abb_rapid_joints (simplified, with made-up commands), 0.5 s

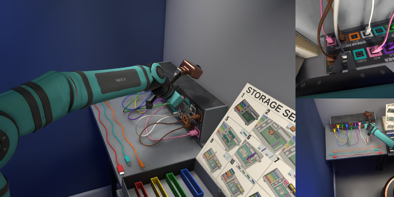R joints 19 4 99 -36 43 53, 756 -330 134, 42 -56 -71, 80 60 0, 14. Camera -97 -401 641, 85 23 -48, 27 -96 2
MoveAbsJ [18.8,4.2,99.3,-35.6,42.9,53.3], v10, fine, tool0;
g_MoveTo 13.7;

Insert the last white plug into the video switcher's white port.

MoveAbsJ [19.5,5.4,98.2,-35.6,42.2,52.8], v20, fine, tool0;
g_MoveTo 0.0;
